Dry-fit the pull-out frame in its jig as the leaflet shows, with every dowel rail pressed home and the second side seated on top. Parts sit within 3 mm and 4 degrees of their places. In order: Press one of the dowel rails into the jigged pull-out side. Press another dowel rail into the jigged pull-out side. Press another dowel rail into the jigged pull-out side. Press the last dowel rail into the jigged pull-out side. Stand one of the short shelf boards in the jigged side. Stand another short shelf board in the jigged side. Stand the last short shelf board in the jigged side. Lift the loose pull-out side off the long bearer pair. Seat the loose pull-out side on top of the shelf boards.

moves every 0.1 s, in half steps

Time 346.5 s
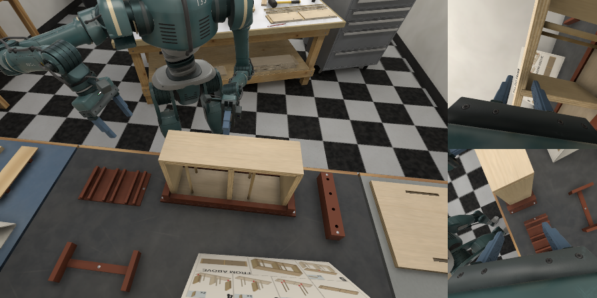C553 R427625364535593490472501404080e344595404 L505639371490500401501600500040e527663495

L553472533
L569462521e574480514
L578456513e585472506
L582452508e590464502
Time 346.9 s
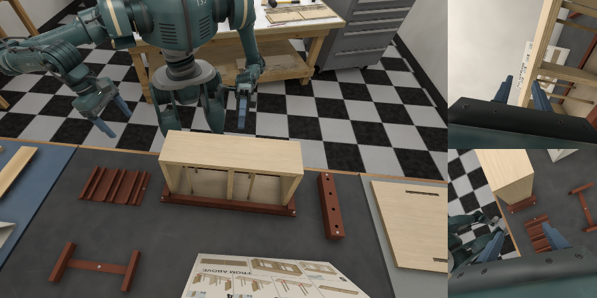C553 R427625364535593490472501404080e344595404 L519631376490500401501600499040e542659499

L575456506e582460503
L562464506e566462505
L544476505e545474506
L527484502e525484503
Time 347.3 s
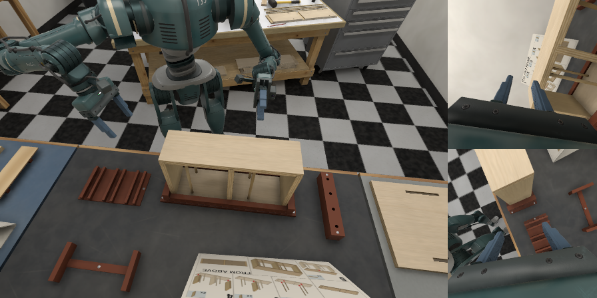C553 R427625364535593490472501404080e344595404 L533624378490500401501600500040e557651500

Le511492502
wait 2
L500500500
hold
L502502499
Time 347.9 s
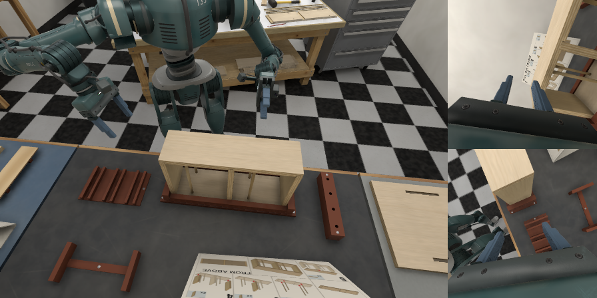C553 R427625364535593490472501404080e344595404 L534622378490499400501600499040e559650500

hold
L500502500
hold
hold
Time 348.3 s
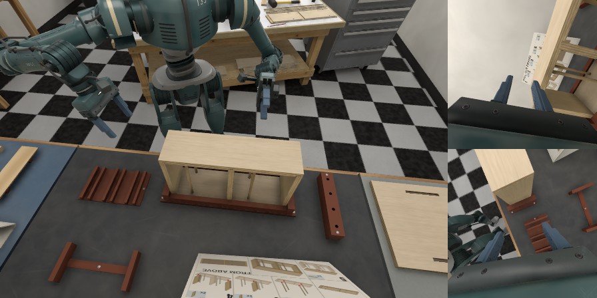C553 R427625364535593490472501404080e344595404 L534623378490499400501600499040e559650500

hold
hold
hold
hold
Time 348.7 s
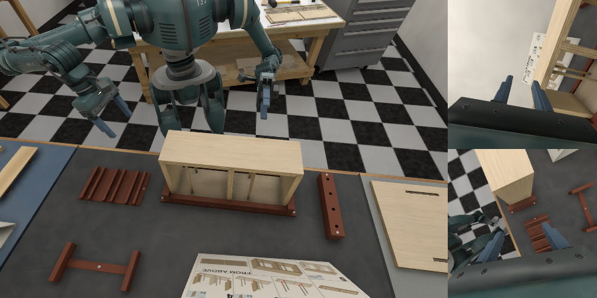C553 R427625364535593490472501404080e344595404 L534623378490499400501600499040e559650500

hold
hold
hold
hold
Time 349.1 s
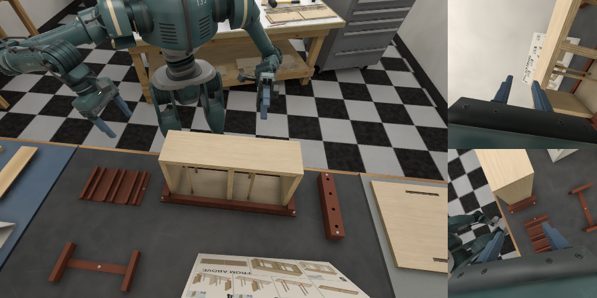C553 R427625364535593490472501404080e344595404 L534623378490499400501600499040e559650500

done
